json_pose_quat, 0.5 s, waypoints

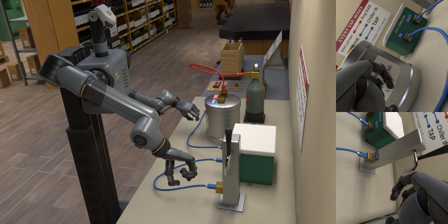R 481 -559 234, 19 -36 -91, 80 60 -7, 18, tips 17 23 107, 26 70 109, 6 44 75, -13 40 66. L 453 190 82, 55 11 -83, -72 56 -40, 17, tips 17 -23 107, 26 -70 109, 6 -44 75, -13 -40 66. Base. Camera 608 -1355 872, -18 89 -42, 98 15 -9
{"right": {"position": [0.481, -0.559, 0.234], "rotation": [0.169, 0.432, 0.877, -0.125], "gripper": 0.018, "thumb": [0.017, 0.023, 0.107], "index": [0.026, 0.070, 0.109], "middle": [0.006, 0.044, 0.075], "ring": [-0.013, 0.040, 0.066]}, "left": {"position": [0.453, 0.190, 0.082], "rotation": [0.279, -0.460, 0.838, -0.087], "gripper": 0.017, "thumb": [0.017, -0.023, 0.107], "index": [0.026, -0.070, 0.109], "middle": [0.006, -0.044, 0.075], "ring": [-0.013, -0.040, 0.066]}, "base": [0.000, 0.000, 0.000]}

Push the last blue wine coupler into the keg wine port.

{"right": {"thumb": [0.017, 0.023, 0.108], "index": [0.026, 0.071, 0.109], "middle": [0.006, 0.044, 0.074], "ring": [-0.013, 0.041, 0.066]}, "left": {"position": [0.474, 0.383, 0.070], "rotation": [0.189, -0.645, 0.740, 0.030], "thumb": [0.017, -0.022, 0.107], "middle": [0.006, -0.044, 0.074], "ring": [-0.013, -0.041, 0.066]}}
